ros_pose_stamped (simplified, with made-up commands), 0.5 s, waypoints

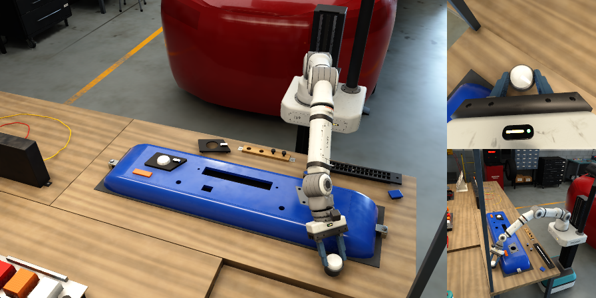R 869 230 55, 50 41 -77, 64 -77 0, 50. Base. Camera 1667 212 1060, -73 -30 -62, -36 93 -2
pose: {position: {x: 0.8692, y: 0.2300, z: 0.0551}, orientation: {x: -0.883, y: -0.321, z: -0.322, w: 0.115}}
gripper: {position: 0.0504}
base: {forward: 0.0000, left: 0.0000, turn_left: 0.000}

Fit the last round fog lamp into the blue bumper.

pose: {position: {x: 0.8690, y: 0.2295, z: 0.0637}, orientation: {x: -0.883, y: -0.320, z: -0.322, w: 0.116}}
gripper: {position: 0.0440}
